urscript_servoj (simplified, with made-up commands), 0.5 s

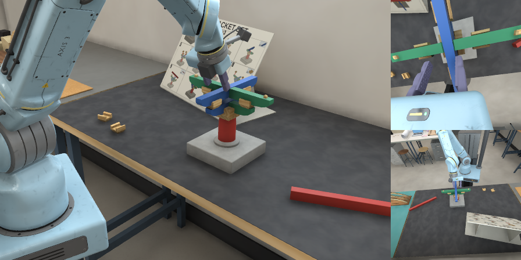R joints 64 32 78 121 138 -38 38, 525 -10 1024, 43 13 -89, 29 -96 0, 48. Torso joints 491. Base. Camera 14 -752 1352, 45 77 -45, 86 -50 0
servoj([1.1171, 0.5544, 1.3679, 2.1196, 2.4009, -0.6665, 0.6648])
rq_move(86)
set_torso([0.491])
set_base([0.000, 0.000, 0.0000])

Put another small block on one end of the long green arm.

servoj([1.0210, 0.4214, 1.3936, 2.2295, 2.4139, -0.5762, 0.7750])
rq_move(84)
set_base([0.000, 0.000, 0.0001])
